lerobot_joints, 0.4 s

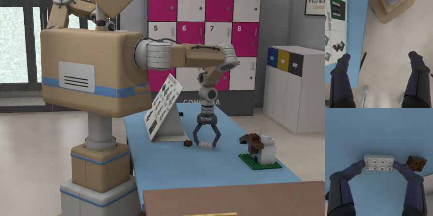R joints 90 30 -123 88 -57 0 44, 406 -278 24, 0 0 -100, -26 97 0, 56, tips 0 -37 146, 0 36 146. L joints 139 35 -116 128 -69 31 150, 309 240 295, 0 0 -100, -86 50 0, 126, tips 0 75 146, 0 -73 147. Torso joints 486. Base. Camera -1145 -1106 629, 80 55 -24, 57 -82 1
{"right_j1.pos": 90.4, "right_j2.pos": 29.7, "right_j3.pos": -122.7, "right_j4.pos": 87.7, "right_j5.pos": -56.6, "right_j6.pos": 0.1, "right_j7.pos": 43.6, "right_grip.pos": 45, "right_thumb_x.pos": 0.0, "right_thumb_y.pos": -36.9, "right_thumb_z.pos": 145.6, "right_index_x.pos": 0.0, "right_index_y.pos": 36.1, "right_index_z.pos": 146.3, "left_j1.pos": 138.7, "left_j2.pos": 34.6, "left_j3.pos": -115.6, "left_j4.pos": 128.1, "left_j5.pos": -69.0, "left_j6.pos": 31.4, "left_j7.pos": 150.5, "left_grip.pos": 100, "left_thumb_x.pos": 0.0, "left_thumb_y.pos": 74.8, "left_thumb_z.pos": 145.8, "left_index_x.pos": 0.0, "left_index_y.pos": -73.3, "left_index_z.pos": 147.1, "t1.pos": 486.4, "forward.pos": 0.0, "left.pos": 0.0, "turn_left.pos": 0.0}

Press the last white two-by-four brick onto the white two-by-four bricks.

{"right_j1.pos": 96.6, "right_j2.pos": 34.3, "right_j3.pos": -120.6, "right_j4.pos": 93.6, "right_j5.pos": -62.1, "right_j6.pos": 2.3, "right_j7.pos": 46.4, "right_grip.pos": 33, "right_thumb_x.pos": 0.0, "right_thumb_y.pos": -0.4, "right_thumb_z.pos": 132.9, "right_index_x.pos": 0.0, "right_index_y.pos": -15.1, "right_index_z.pos": 123.3, "left_j1.pos": 138.7, "left_j2.pos": 34.6, "left_j3.pos": -115.6, "left_j4.pos": 128.1, "left_j5.pos": -69.0, "left_j6.pos": 31.4, "left_j7.pos": 150.5, "left_grip.pos": 100, "left_thumb_x.pos": 0.0, "left_thumb_y.pos": 75.3, "left_thumb_z.pos": 145.8, "left_index_x.pos": 0.0, "left_index_y.pos": -73.4, "left_index_z.pos": 147.2, "t1.pos": 486.4, "forward.pos": 0.0, "left.pos": -0.2, "turn_left.pos": 0.0}
